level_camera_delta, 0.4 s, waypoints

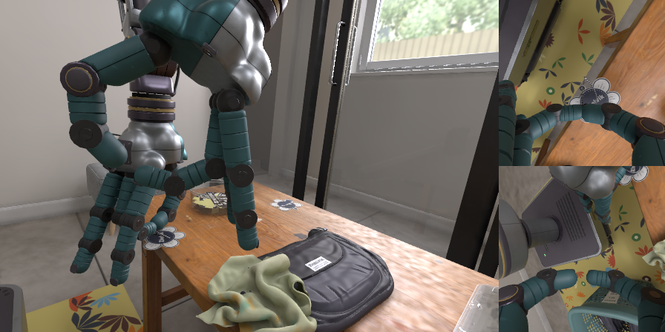R -140 90 295, -52 84 -14, 82 54 21, 14, tips 0 -23 208, 37 164 207, 0 20 210, -37 164 207. L -182 273 498, 0 100 1, 33 -1 94, 0, tips 0 13 206, 37 -134 229, 0 -9 209, -37 -125 232. Camera 299, 2 23 97, 100 -8 0

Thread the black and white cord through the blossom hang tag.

R500500500500500500501t500500499i500500500m500501500r500500500 L500500500500500500537t500520504i500477484m500474502r500465477
